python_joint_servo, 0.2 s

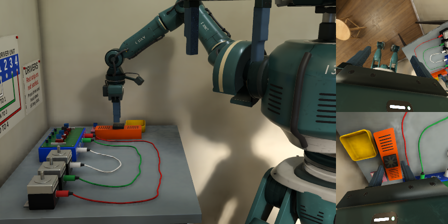R joints 29 132 -78 94 -48 55 -5, 117 -671 78, -1 0 -100, 68 73 -1, 48. L joints 125 4 -83 57 -64 115 -118, 447 4 383, 0 0 -100, 0 -100 0, 110. Torso joints 350. Base. Camera 923 340 438, -70 -66 -26, -69 73 0
right.servo_j([0.500, 2.306, -1.366, 1.634, -0.839, 0.960, -0.086])
right.gripper.move(0.048)
left.servo_j([2.175, 0.069, -1.441, 0.999, -1.114, 2.014, -2.066])
left.gripper.move(0.110)
torso.move(0.350)
base.move(0.000, 0.000, 0.000)

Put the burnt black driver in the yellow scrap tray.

right.servo_j([0.431, 2.271, -1.220, 1.551, -0.825, 1.056, -0.044])
right.gripper.move(0.026)
left.servo_j([2.175, 0.067, -1.442, 0.996, -1.115, 2.013, -2.067])
